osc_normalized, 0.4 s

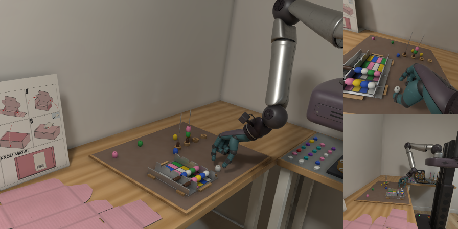R 417 75 50, 7 37 -93, 98 -17 0, 22, tips 15 21 124, 15 73 125, 6 43 74, -10 40 66, -21 40 59. Base. Camera -160 971 593, 63 -69 -35, -71 -69 9

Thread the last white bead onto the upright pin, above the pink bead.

[0.005, 0.001, -0.088, 0.000, 0.000, 0.000, 0.74, 0.000, 0.014, 0.000, 0.001, -0.028, 0.000, 0.000, 0.000, 0.000, 0.000, 0.000, 0.000, 0.000, 0.000, 0.000, 0.000, 0.000, 0.000]
